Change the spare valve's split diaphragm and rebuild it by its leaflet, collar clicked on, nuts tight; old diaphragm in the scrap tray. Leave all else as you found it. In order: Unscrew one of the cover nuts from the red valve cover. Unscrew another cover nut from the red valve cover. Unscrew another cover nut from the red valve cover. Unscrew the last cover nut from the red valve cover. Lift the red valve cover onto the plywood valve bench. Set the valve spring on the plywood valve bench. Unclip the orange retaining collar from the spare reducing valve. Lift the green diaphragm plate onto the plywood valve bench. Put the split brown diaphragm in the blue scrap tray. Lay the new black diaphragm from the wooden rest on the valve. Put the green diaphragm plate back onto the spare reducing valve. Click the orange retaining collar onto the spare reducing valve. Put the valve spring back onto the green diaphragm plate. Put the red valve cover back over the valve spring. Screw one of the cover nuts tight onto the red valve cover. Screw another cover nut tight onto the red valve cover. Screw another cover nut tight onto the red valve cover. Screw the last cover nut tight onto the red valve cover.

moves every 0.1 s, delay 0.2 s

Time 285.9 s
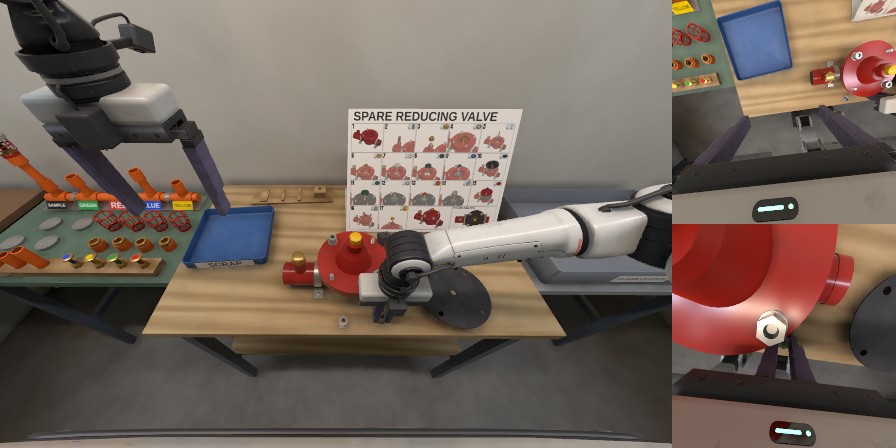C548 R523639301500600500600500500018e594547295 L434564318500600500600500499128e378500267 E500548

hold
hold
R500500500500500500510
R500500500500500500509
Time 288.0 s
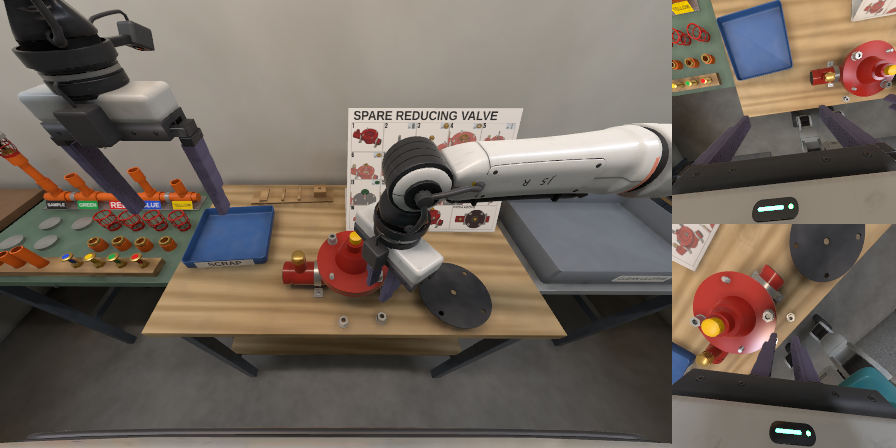C548 R515602303500600500544500410027e591529297 L434563318500600500600500499128e378500267 E500548

R463499510500556500500
R465500512501556501500
R468499516501556501500
R473499521501556500500
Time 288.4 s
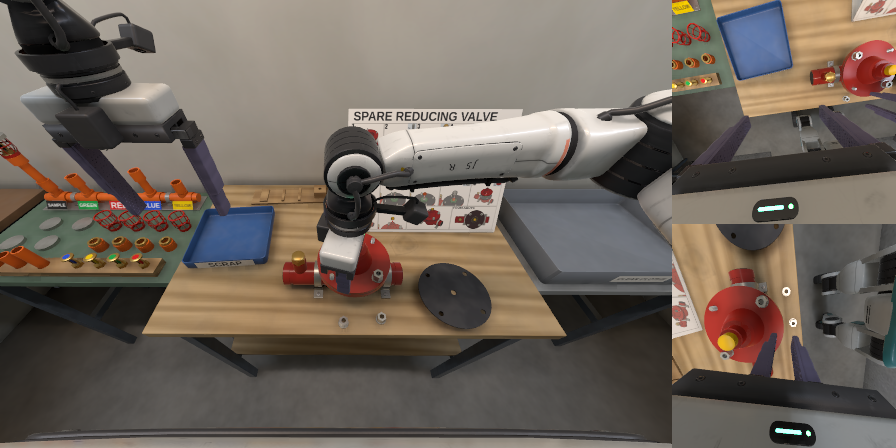C548 R501602306501600499472499404027e575527303 L434563318500600500600500499128e379500267 E500548

R479500526500555500500
R484501530501555501500
R491501533501555501500
R497502533501555500500
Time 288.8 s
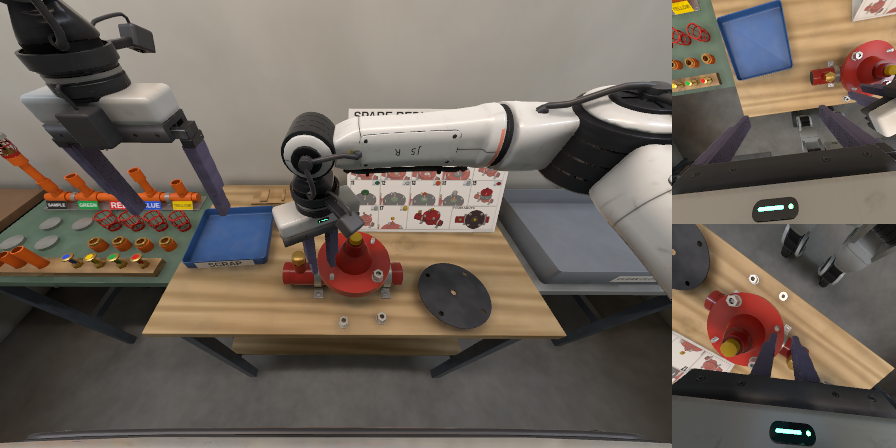C548 R488601317501600499406500466027e563527305 L434563318500600500600500499128e379500267 E500548

R504503532501555500500
R510505530501553500500
R515507527500548500500
R515510523500543500500
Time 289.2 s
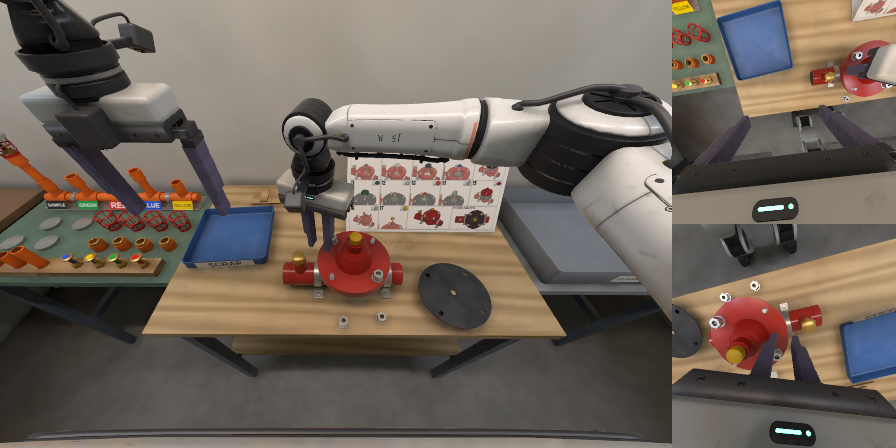C548 R488602331500600500411500546027e558528305 L434563318500600500600500499128e379500267 E500548

R511514516501530500500
R507518509501516500500
R503516504501507500500
R501512502
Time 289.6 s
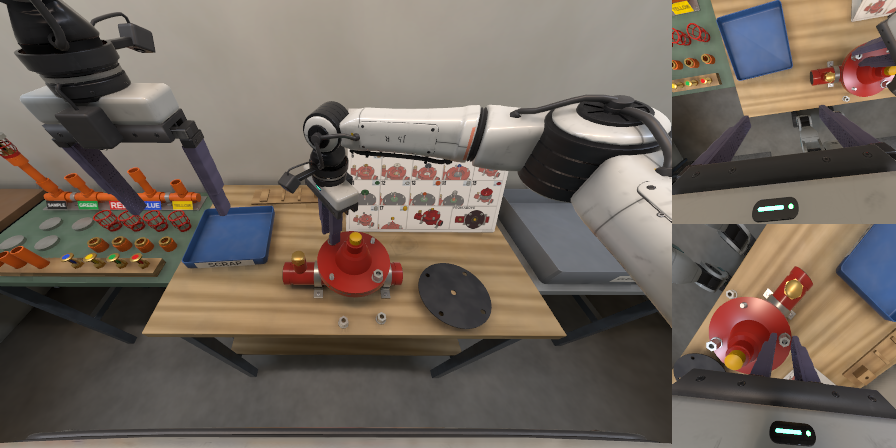C548 R493607339500600499446501584027e559530305 L434563318500600500600500499128e378500267 E500548

R500506501
R500502500
hold
hold
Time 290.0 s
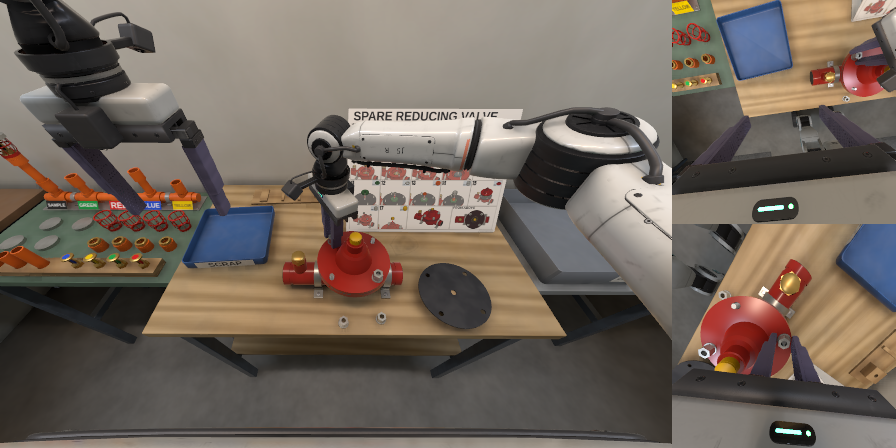C548 R494612340500600500452500587027e560532306 L434563318500600500600500499128e378500267 E500548

R500500500500500500473
hold
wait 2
R500500499499498500500
R500500499499481500500
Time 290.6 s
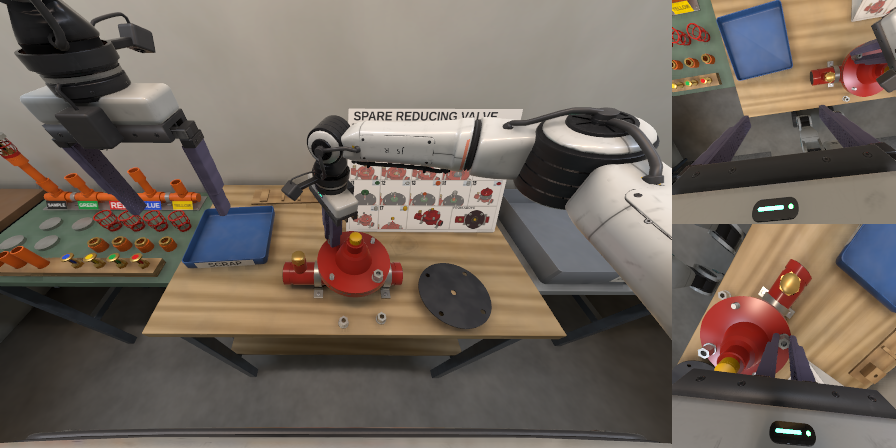C548 R494612340500600500452500587018e560533306 L434563318500600500600500499128e378500267 E500548

R500500500500459500500e499497500
R500500500500447500500
R500500500500444500500
R500500500500443500500
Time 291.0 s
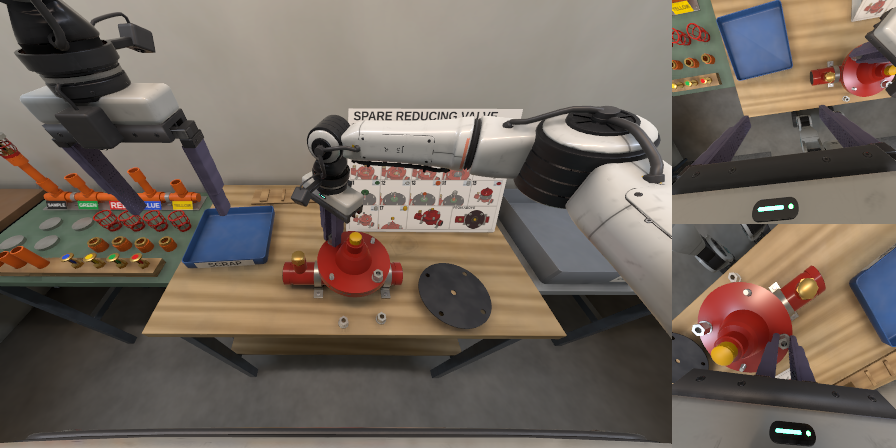C548 R494612340500600500421500562018e559532306 L434563318500600500600500499128e378500267 E500548

R500500500500444500500
R500500500500444500500
R500500500500444500500
R499500500500444500500
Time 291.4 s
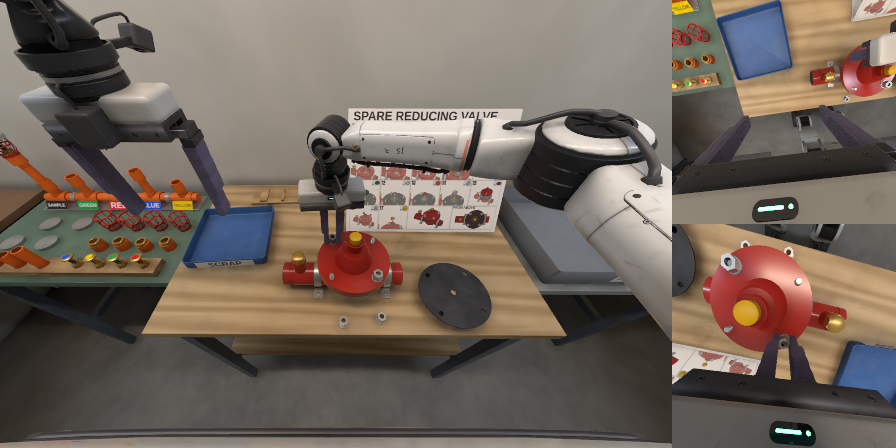C548 R494612340500600500402500483018e560533306 L434563318500600500600500499128e378500267 E500548

R499500500500444500500
R499500500500443500500
R499500500500443500500
R499500500500444500500
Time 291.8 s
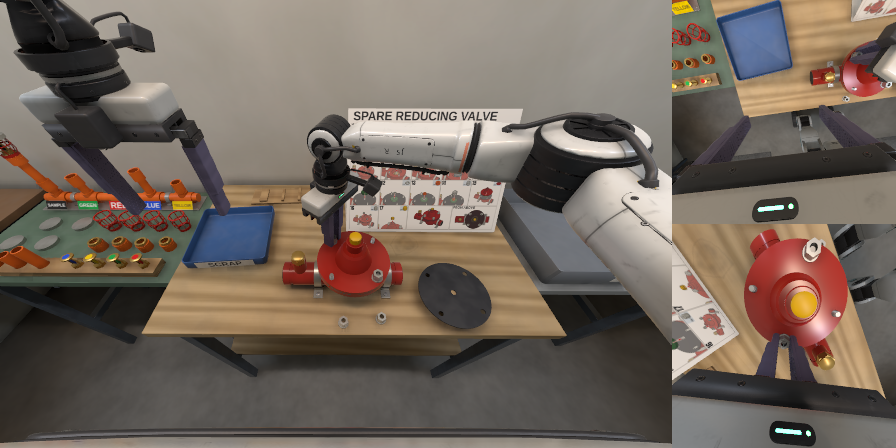C548 R494612340500600500447500415018e560534306 L434563318500600500600500499128e378500267 E500548

R499500499500444500500
R499500499500444500500
R499500499500444500500
R499500499500443500500
